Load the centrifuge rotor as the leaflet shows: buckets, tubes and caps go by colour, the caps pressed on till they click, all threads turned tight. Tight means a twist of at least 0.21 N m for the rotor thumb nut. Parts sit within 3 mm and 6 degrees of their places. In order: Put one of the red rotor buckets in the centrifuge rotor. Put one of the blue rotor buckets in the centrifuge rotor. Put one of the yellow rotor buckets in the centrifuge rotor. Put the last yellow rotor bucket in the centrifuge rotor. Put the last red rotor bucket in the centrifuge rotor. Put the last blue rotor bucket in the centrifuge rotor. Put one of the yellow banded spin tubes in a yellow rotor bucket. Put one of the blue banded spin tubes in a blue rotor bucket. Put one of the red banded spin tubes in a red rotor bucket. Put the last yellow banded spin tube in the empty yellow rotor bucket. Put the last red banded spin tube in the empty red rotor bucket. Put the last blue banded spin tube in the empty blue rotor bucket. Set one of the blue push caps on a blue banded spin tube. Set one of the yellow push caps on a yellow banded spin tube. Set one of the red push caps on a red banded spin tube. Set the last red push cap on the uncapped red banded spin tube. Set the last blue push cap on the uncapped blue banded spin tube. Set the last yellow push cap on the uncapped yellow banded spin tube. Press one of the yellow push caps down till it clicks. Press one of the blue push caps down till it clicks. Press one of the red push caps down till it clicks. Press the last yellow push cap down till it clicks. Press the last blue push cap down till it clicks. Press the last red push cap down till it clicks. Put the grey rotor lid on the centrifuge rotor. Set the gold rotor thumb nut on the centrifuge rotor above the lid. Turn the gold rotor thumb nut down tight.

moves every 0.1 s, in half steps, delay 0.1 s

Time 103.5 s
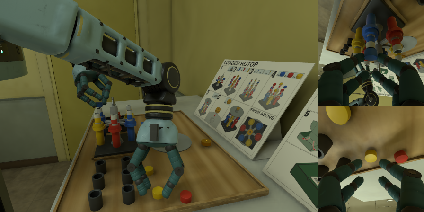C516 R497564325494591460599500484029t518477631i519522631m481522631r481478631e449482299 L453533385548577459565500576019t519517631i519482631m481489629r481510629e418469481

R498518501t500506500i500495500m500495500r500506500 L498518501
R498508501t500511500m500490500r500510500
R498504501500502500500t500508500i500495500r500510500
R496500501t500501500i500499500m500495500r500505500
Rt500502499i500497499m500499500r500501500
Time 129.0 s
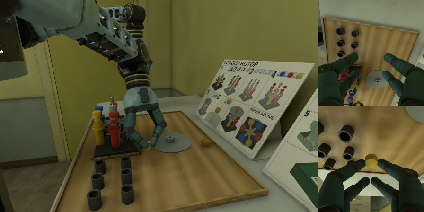C516 R491548349516592463593499537019t518483631i519519632m481507629r481490629e451473304 L476518440500600500594500534044t518530631i519470631m481470631r481530631e413456484

R459418601498484501500i500487496m500496499r500504499
R455430609500482500500t500508497i500486495m500496498r500504498
R451446617500480500500
R449460618500480500500
R453478613500480500500r500503499
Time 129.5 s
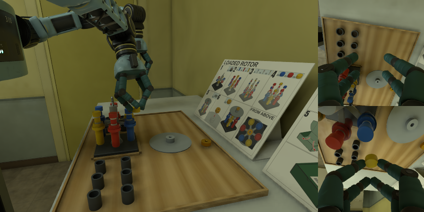C516 R483532369520591464588499548018t518484631i519518632m481505628r481492628e453466316 L476518440500600500594500534044t518530631i519470631m481470631r481530631e413456484

R456492601500482500500
R468506574t500507498i500488496m500499500r500501500
R478514547501492502500t500505499i500491497m500502501r500498501
R488514521t500504499i500492498m500503501r500497501
hold
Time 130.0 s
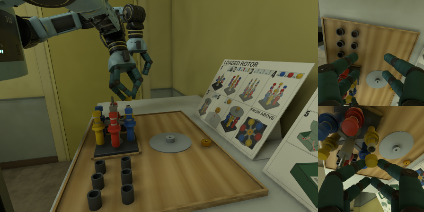C516 R475530388523591466582500557019t518484631i519518632m481506628r481491629e454466332 L476518441500600500594500534044t518530631i519470631m481470631r481530631e413456484

hold
hold
hold
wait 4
R499506496503500498500e500496500
R498514494505500496500
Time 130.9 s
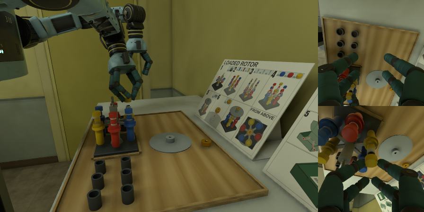C516 R475531389523591467582500558019t518483631i519518632m481508629r481489629e454467333 L476518441500600500594500534044t518530631i519470631m481470631r481530631e413456484

R498522494
R499526496503500498500
R498524497
R499518498
hold
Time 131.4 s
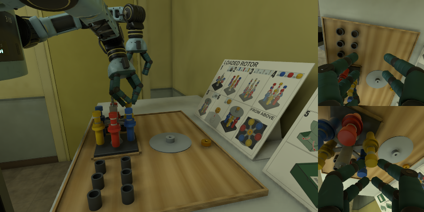C516 R475535389525592469582498558019t518483631i519518632m481508629r481489629e454467332 L476518441500600500594500534044t518530631i519470631m481470631r481530631e413456484

hold
hold
R497500500502498499500t500503499i500494498
R499500498500496500500t500501500i500498500
R499500498500494500500t500499500i500501500m500501500r500499500
R499498498500494500500t500497500i500503500m500504500r500496500
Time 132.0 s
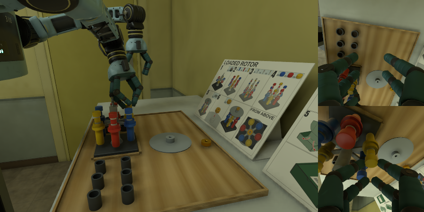C516 R475536389525592469581497558020t518483631i519519632m481508629r481489629e454468332 L476518441500600500594500534044t518530631i519470631m481470631r481530631e413456484

R499496498t500495499i500505499m500506500r500494500
R499492498t500494500i500506499m500511501r500492501
R499486498t500497500i500502500m500510502r500492502
R497482500m500509502
R499478498505496504500i500499500r500496501
